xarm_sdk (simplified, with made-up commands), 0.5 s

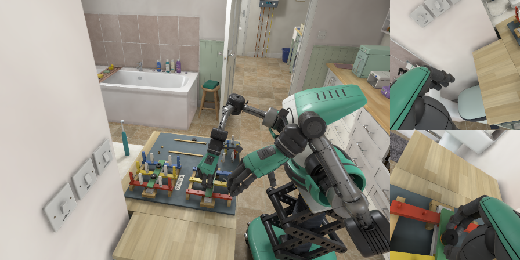R 533 42 72, 0 0 -100, 57 82 0, 19, tips 13 27 124, 25 62 125, 6 61 125, -10 41 57, -21 40 52. L 472 346 365, 0 0 -100, -100 0 0, 96, tips 15 12 123, 21 -106 124, 4 -106 125, -13 -107 122, -28 -104 102. Base. Camera 671 795 831, -8 -84 -53, -100 9 1
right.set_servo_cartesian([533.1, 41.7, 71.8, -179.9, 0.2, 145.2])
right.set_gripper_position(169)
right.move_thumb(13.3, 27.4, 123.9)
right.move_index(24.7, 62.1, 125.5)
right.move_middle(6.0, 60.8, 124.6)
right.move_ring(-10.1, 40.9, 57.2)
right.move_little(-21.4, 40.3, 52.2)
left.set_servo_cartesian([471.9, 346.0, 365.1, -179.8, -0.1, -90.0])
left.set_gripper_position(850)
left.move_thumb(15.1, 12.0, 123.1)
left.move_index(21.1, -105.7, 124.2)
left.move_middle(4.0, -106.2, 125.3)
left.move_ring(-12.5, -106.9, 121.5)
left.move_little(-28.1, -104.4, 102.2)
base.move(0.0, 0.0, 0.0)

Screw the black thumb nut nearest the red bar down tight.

right.set_servo_cartesian([532.3, 43.3, 69.9, -180.0, -0.3, 85.7])
right.set_gripper_position(37)
right.move_thumb(19.3, 47.3, 117.9)
right.move_index(22.6, 51.5, 122.0)
right.move_middle(5.5, 53.3, 121.4)
right.move_ring(-10.0, 42.6, 55.6)
right.move_little(-21.7, 42.1, 50.5)
left.set_servo_cartesian([472.1, 346.3, 364.9, -179.8, -0.1, -90.0])
